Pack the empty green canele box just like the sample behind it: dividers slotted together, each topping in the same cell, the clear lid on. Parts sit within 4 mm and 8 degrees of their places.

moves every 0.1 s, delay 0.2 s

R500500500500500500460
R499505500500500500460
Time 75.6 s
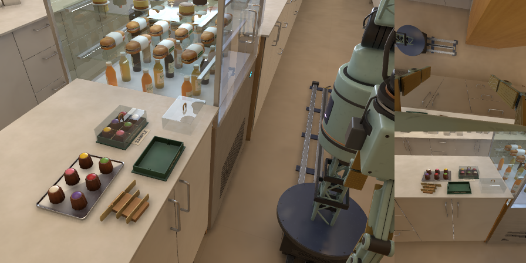C538 R568613334500600500464500407176e617476427

R498514500500500500460
R494528503500499500460
R488541508500497500460
R481546516500494500460
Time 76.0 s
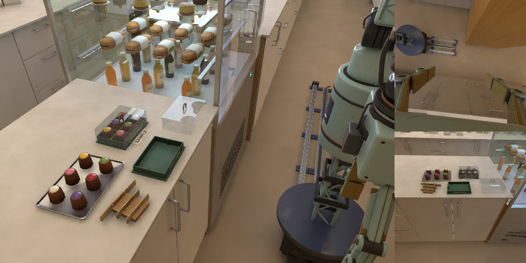C538 R567617334500600500464500407147e617477426

R474542524499492500460
R470532534499489500460
R467523540499488500460
R465516542500487501460
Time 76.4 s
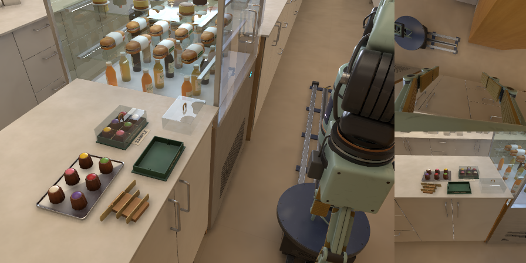C538 R559635341500600500473500404133e610483424

R464510544500486501460
R464507545501486501460
R464506545501486501460
R465506545501486501460
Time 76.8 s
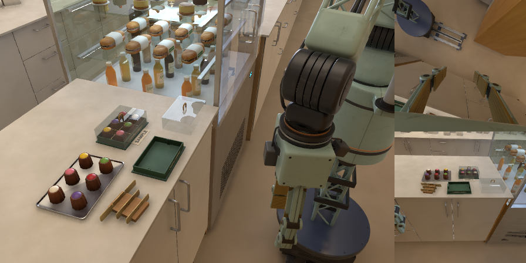C538 R545641359501600499493499400085e600482431

R465506545501485501460
R464506545501485500468
R464507544501486501500
R464507545501486501500
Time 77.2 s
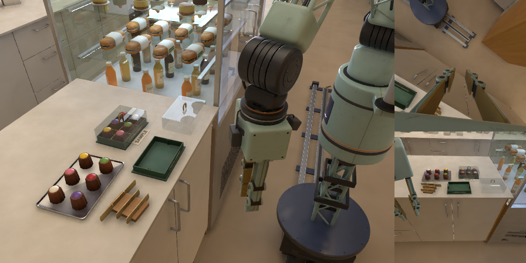C538 R530644378500600499515499401028e591480441

R465507545501486501500
R464506545502486501500
R463507545502486501500
R464507545501486501500
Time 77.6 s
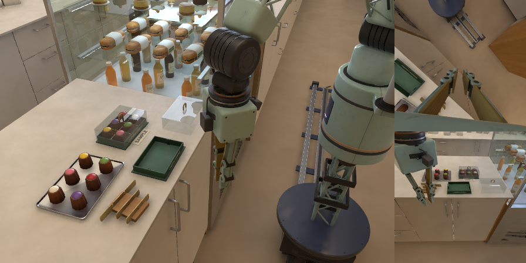C538 R515647397501600499535498406018e582480451

R464507545501486501500
R464507545501486501500
R464507544501486501500
R464507545501486501500
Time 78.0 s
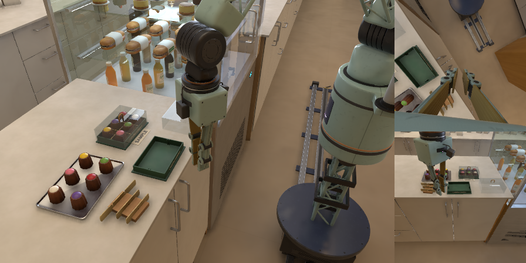C538 R501650416501600499553499415018e572482461

R465507545501485502500
R465506544501486502500
R464507544501486501500
R464508545501486501500
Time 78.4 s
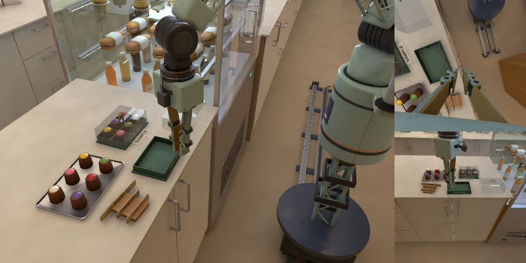C538 R486653435501600499570499429018e562485471

R465510544501486501500
R469511540501488502500
R473514532501491502500
R481513523501494502500
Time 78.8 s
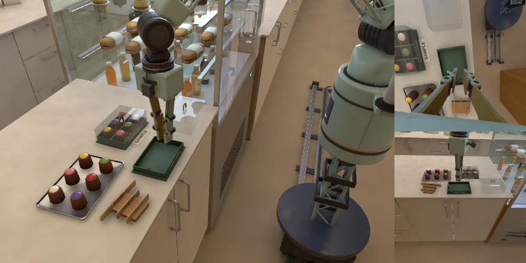C538 R472656454501600499583498444018e553490482

R488509515501496501500
R493506509
R496503505
hold
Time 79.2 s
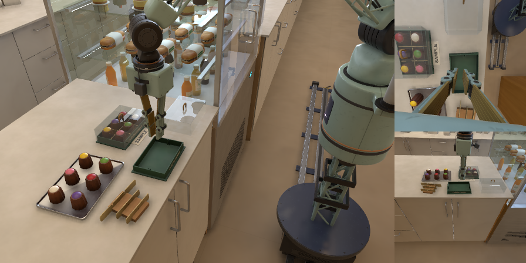C538 R465661463501600499588498452018e546495488

R500500500
hold
hold
hold
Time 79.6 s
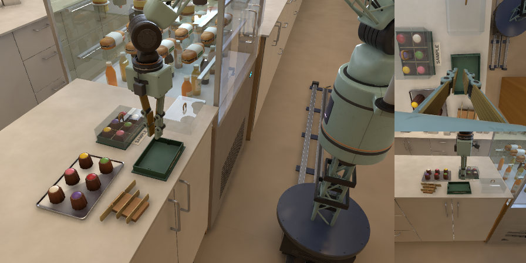C538 R464661464501600500587499452018e546496488

B500503500
B500512500
B500525500
B500537500
R499500499501499500500 B500548501
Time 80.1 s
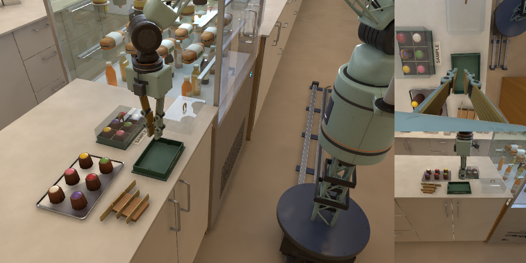C538 R464661462500600500587500451018e545496487

B499555501
B499560501
B500563500
B500563500
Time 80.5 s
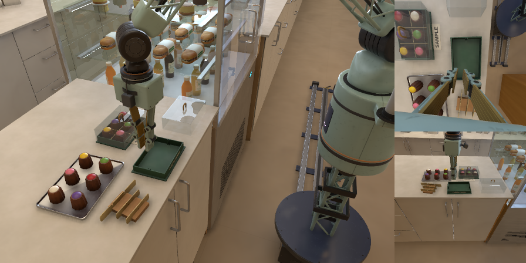C538 R457661445500600500588500452018e539495469

B500560500
R501500500 B500554501
B500547501
B500537500
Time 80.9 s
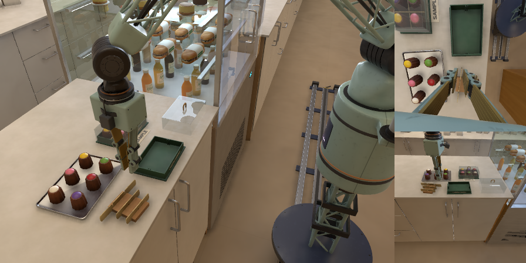C538 R448661420500600500588500453018e530496445

B500525500
B500512500
hold
hold
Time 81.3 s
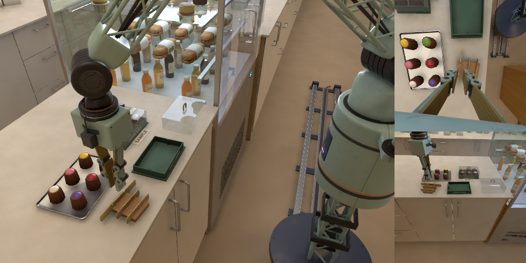C538 R442661404500600501588500453018e524496429

hold
hold
hold
R499503503
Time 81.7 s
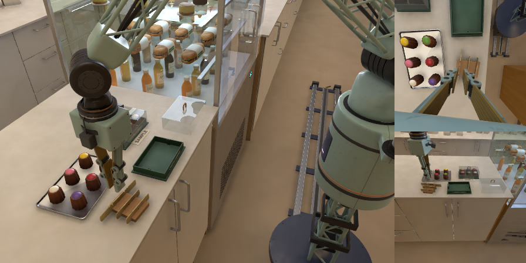C538 R442661404500600500588500453018e524496429

R498507506500499500500
R498517506
R500525502
R500530500
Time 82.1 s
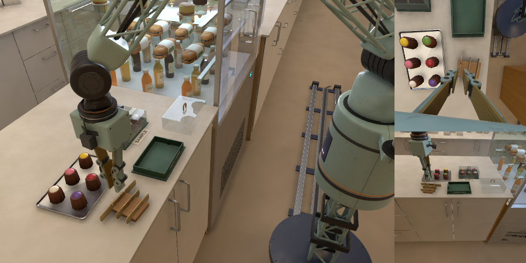C538 R442663405500600500588500453018e523496429

R500528500
R500518500
R500511500
hold
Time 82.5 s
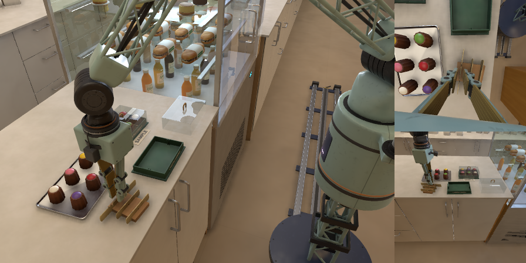C538 R442675406501600500588500453018e519503428

hold
hold
R500500500500500500482
hold
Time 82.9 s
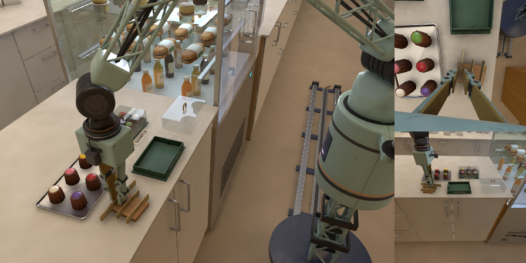C538 R442676406500600500588500453018e518504428

hold
hold
hold
hold
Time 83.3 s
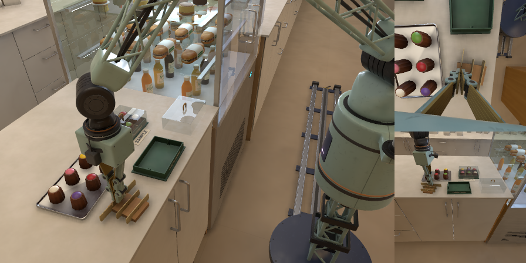C538 R442676406500600500588500453001e518504428

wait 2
R500492500
R501484501
R504476507
R508476515500499500500
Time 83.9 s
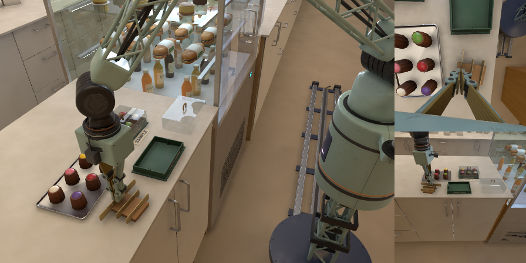C538 R442674406500600500588500453000e518504428

R514483528500497499500
R520491540500496499500
R523498546500496499500
R525498548500496499500
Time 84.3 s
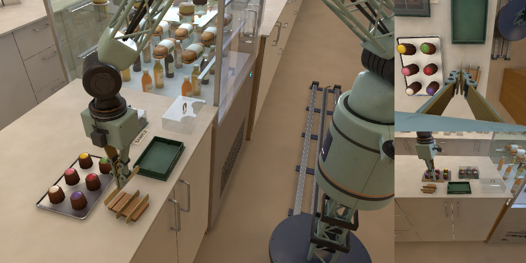C538 R446666414499600500590501456000e523495433

R524497547501495499500
R524498548501495499500
R524499547501496498500
R524502546501496498500
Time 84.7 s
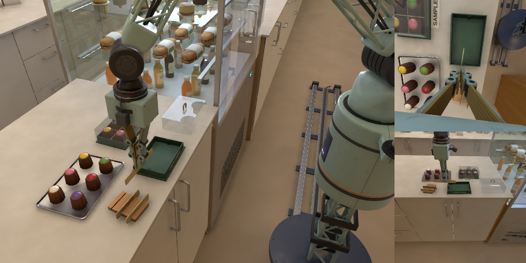C538 R456665433499600499592501462000e527487445

R519503539502497499500
R515504530502497499500
R509503518
R505503509
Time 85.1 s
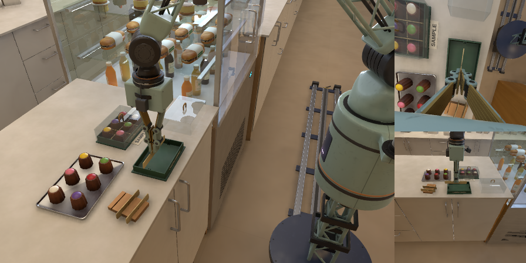C538 R465666451499600499594501467000e530483456

R501504503
R500507500
R499508500
R500505499
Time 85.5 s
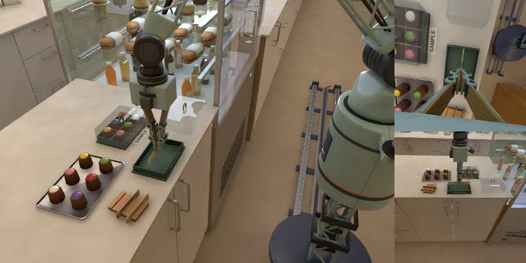C538 R467667455500600500595500468000e530482459

hold
R500500500
hold
hold
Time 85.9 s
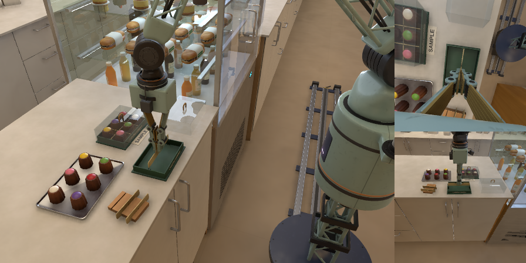C538 R467669454500600500595500468000e528484458

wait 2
R500503500
R500505500
R499506500
R500506500
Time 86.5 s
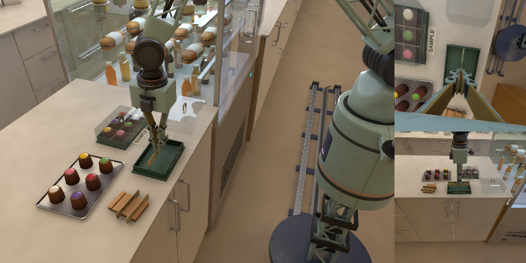C538 R467670454500600500595500468000e528484459

R500506500
R500507500
R500506500
R500506500
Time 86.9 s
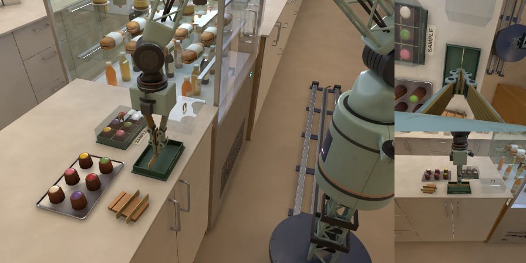C538 R467672454500600500595500468000e527486459

R500506500
R500506500
R500505500
R500504500
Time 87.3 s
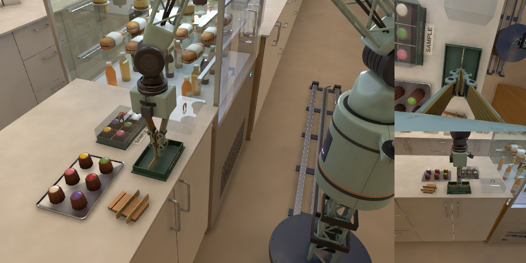C538 R467675454500600500595500468000e525488458

R500503500
hold
hold
R500501500499500500512
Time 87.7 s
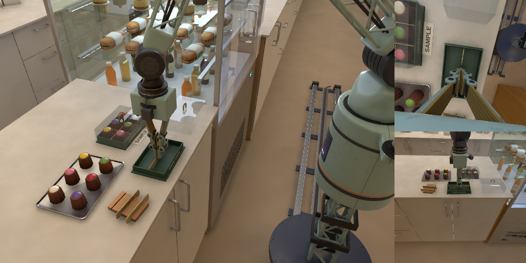C538 R467677455500600500595500468000e524489458

hold
hold
hold
R500498500
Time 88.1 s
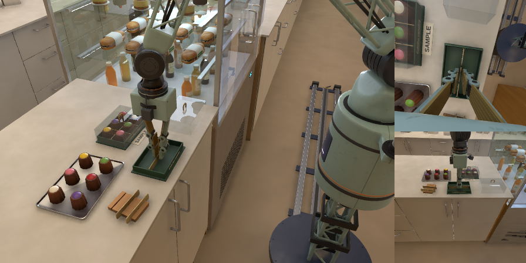C538 R467677454500600500595500468018e524489458

R500490500
R499482498
R496480489
R492484477501502500500
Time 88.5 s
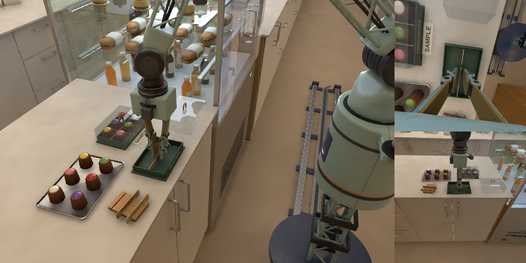C538 R467676454500600499595500468018e525488459

R487491461501503499500
R484496450500504500500
R481500444500504500500
R481501443500504500500
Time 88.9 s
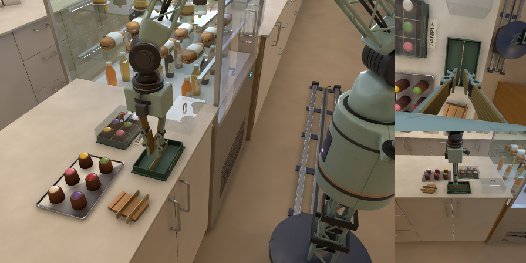C538 R464669446500600500594500465018e528485453

R480500443499505500500
R481501444498505501500
R481502445498504501500
R482503447499504501500
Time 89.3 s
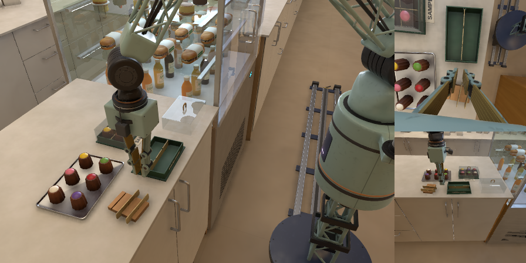C538 R456668423501600501591499459018e526491438

R485504456499503501500
R489504468498502501500
R494503482
R497502492
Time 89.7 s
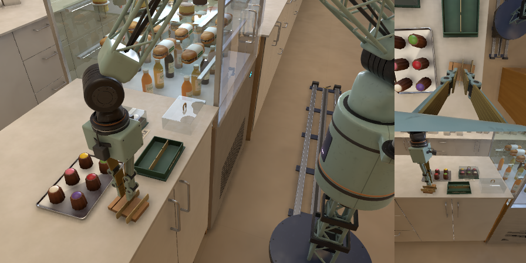C538 R448669401501600502589499454018e523498425

R499500497
R499499500
hold
hold
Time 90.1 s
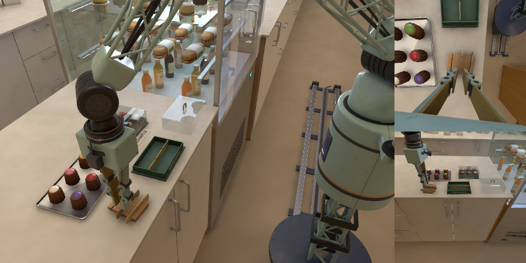C538 R447670396501600500589499454018e523500423

hold
hold
R500508500
R501515500
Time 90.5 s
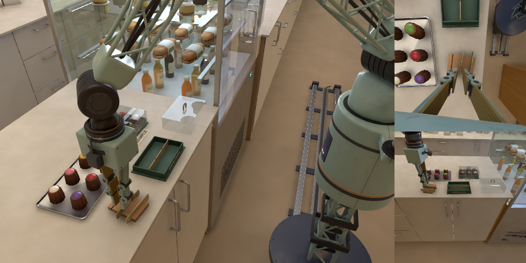C538 R446670396500600500589499454018e523500423

R500517500
R500512501500501501500
hold
R500502500
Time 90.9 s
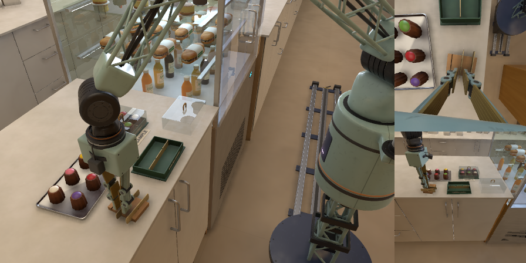C538 R446675396501600500589499454018e521503423

hold
R501500500500500500482
hold
hold
hold
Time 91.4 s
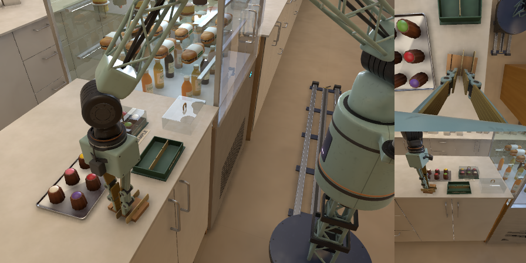C538 R447676396500600500588500453018e520503422

hold
hold
hold
hold
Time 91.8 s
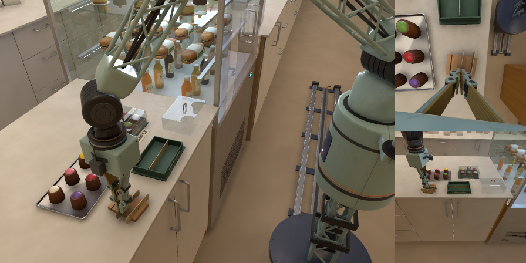C538 R447676396500600500588500453001e521503422

R500492500
R500483501
R501475505500502500500
R502477510500506499500
R504484518500512499500
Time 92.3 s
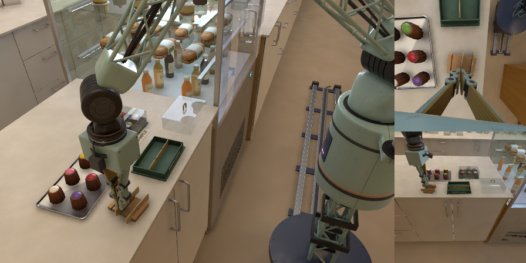C538 R447672397499600500588500453000e522501423

R506493526500516499500
R507499530500518499500
R508499532501519499500
R508499532501520499500
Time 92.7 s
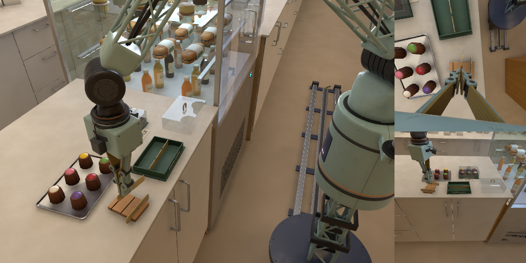C538 R449666405500600499578500437000e525495428

R508499532501520500500
R508499532501519500500
R508499532501519500500
R508499532501519499500
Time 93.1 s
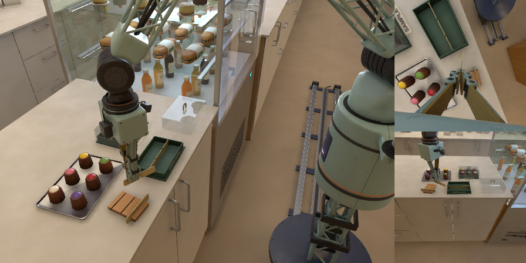C538 R452666418499600499557500418000e526491436

R508499532501520499500
R507499531501520499500
R508499531501519499500
R508499532501519499500
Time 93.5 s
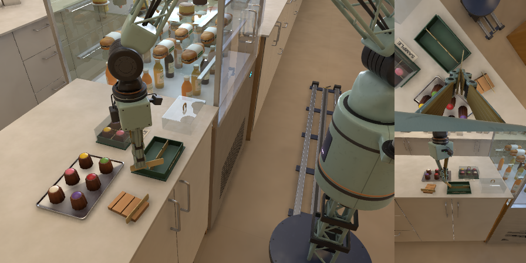C538 R456665431500600499532499405000e527488444

R508499532501519500500
R508500532500519500500
R507500532501519500500
R508501533501520499500
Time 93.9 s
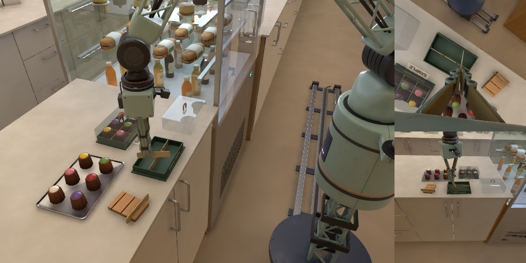C538 R459665445500600499504499400000e528485452

R508502533501519499500
R507503528501515500500
R506503522501511500500
R503502513501507500500
